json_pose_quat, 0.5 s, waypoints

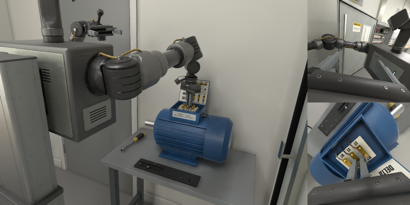R 678 -238 302, 0 0 -100, 40 92 0, 9. L 370 61 673, -46 -89 -7, -88 46 -6, 110. Base. Camera -394 -632 701, 81 47 -33, 51 -86 2
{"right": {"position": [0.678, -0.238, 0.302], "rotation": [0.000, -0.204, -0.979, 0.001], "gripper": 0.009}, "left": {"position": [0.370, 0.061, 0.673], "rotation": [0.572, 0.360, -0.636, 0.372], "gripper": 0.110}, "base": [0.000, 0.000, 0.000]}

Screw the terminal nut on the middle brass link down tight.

{"right": {"position": [0.677, -0.238, 0.303], "rotation": [0.000, 0.037, -0.999, -0.001], "gripper": 0.024}, "left": {"position": [0.369, 0.060, 0.673]}}
